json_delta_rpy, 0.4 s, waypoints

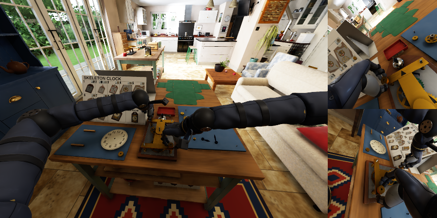R 436 -7 85, -1 -1 -100, 52 86 -1, 28, tips 14 25 124, 23 69 126, 6 68 125, -10 40 66, -22 39 60. L 612 115 87, 1 0 -100, -100 -4 -1, 16, tips 14 -31 124, 24 -63 125, 6 -61 124, -10 -42 57, -22 -42 51. Base. Camera 136 7 509, 80 5 -60, 6 -100 0

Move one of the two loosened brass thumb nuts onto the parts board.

{"right": {"position": {"x": 1.9, "y": 0.4, "z": 0.2}, "rotation": {"roll": -0.1, "pitch": -0.6, "yaw": -42.1}, "thumb": {"thumb_x": 0.2, "thumb_y": 0.4, "thumb_z": 0.1}, "middle": {"middle_x": 0.0, "middle_y": -0.6, "middle_z": 0.0}, "ring": {"ring_x": 0.0, "ring_y": -0.1, "ring_z": 0.0}, "little": {"little_x": 0.3, "little_y": 0.0, "little_z": 0.1}}, "left": {"position": {"x": 1.4, "y": -1.8, "z": 1.0}, "rotation": {"roll": 0.2, "pitch": 0.2, "yaw": 42.4}, "grip": 0.01, "thumb": {"thumb_x": 4.7, "thumb_y": -16.8, "thumb_z": -6.0}, "index": {"index_x": -1.7, "index_y": 9.7, "index_z": -3.0}, "middle": {"middle_x": -0.4, "middle_y": 5.2, "middle_z": -2.7}, "ring": {"ring_x": -1.0, "ring_y": -1.4, "ring_z": -1.3}, "little": {"little_x": 0.3, "little_y": 0.0, "little_z": -0.2}}}
